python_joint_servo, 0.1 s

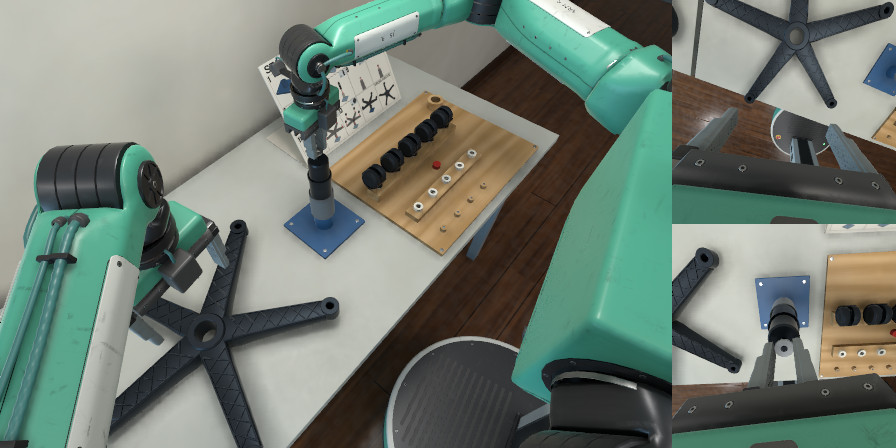R joints 95 33 -93 96 -86 89 -113, 608 -129 261, 0 0 -100, -7 -100 0, 22. L joints 111 54 -94 110 106 -98 56, 528 271 385, 0 0 -100, 0 -100 0, 110. Torso joints 624. Base. Camera 243 350 843, 32 -47 -82, -85 -52 -3
right.servo_j([1.649, 0.571, -1.630, 1.668, -1.507, 1.550, -1.976])
right.gripper.move(0.022)
left.servo_j([1.933, 0.948, -1.640, 1.917, 1.845, -1.709, 0.982])
left.gripper.move(0.110)
torso.move(0.624)
base.move(0.000, 0.000, 0.000)

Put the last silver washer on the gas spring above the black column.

right.servo_j([1.641, 0.570, -1.633, 1.669, -1.515, 1.542, -1.974])
right.gripper.move(0.000)
